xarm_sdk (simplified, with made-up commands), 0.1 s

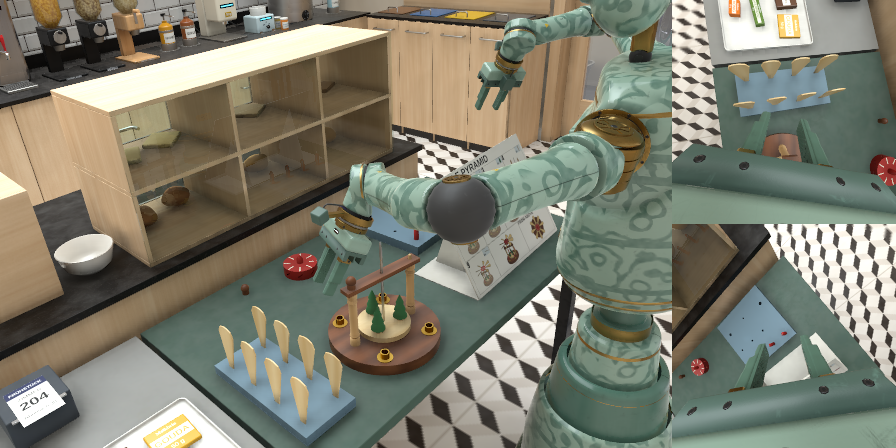R 453 -318 347, 39 -10 -92, -61 -78 -17, 46. L 470 469 228, 27 42 -87, 84 -54 1, 38. Base. Camera -95 1196 853, 52 -71 -48, -83 -55 -7
right.set_servo_cartesian([452.8, -317.6, 347.0, -169.5, -21.4, -41.8])
right.set_gripper_position(353)
left.set_servo_cartesian([470.4, 468.9, 227.5, 179.6, -29.9, 57.8])
left.set_gripper_position(297)
base.move(0.0, 0.0, 0.0)

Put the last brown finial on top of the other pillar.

right.set_servo_cartesian([452.1, -317.5, 346.7, -169.6, -21.4, -41.8])
left.set_servo_cartesian([482.2, 524.1, 213.0, 179.8, -30.4, 58.4])
base.move(-0.2, -0.2, 0.0)
